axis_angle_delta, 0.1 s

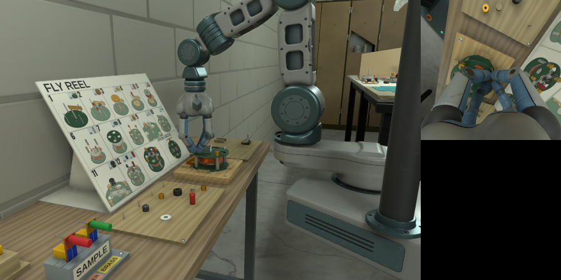R 460 196 76, 0 0 -100, 98 19 0, 8, tips 0 -13 157, 13 0 157, 0 14 157, -14 0 157. Base. Camera -233 713 317, 75 -62 -25, -64 -77 -1

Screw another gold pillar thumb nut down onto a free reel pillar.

position: 0.1 0.0 -0.1; rotation: 0.00 0.00 -1.00 27.9; gripper: 0.0; thumb: 0.0 0.6 -0.4; index: -1.1 0.0 -0.6; middle: 0.0 -1.1 -0.6; ring: 1.1 0.0 -0.6
base: 0.0 0.0 0.0
